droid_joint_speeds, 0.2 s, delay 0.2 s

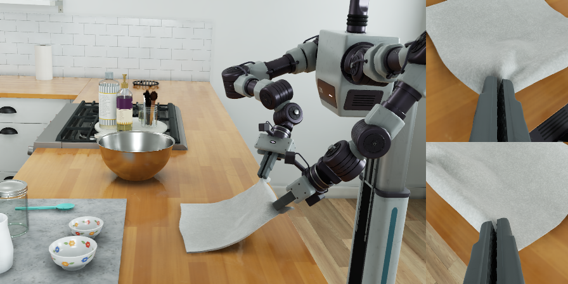R joints 73 -9 -97 111 -62 -58 -41, 374 236 1013, 43 58 -69, 79 -61 -1, 4. L joints 4 106 -59 111 8 20 -113, 380 444 1013, 54 -47 -70, -66 -75 0, 4. Torso joints 842. Camera 681 1613 1510, -11 -96 -27, -99 10 5

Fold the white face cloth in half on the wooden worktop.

[0.99, -0.08, -0.02, 0.37, 0.07, 0.56, 0.77, 0.94, 0.30, 0.57, -0.14, 0.32, 0.17, 0.15, 0.33, 1.00, 0.002]
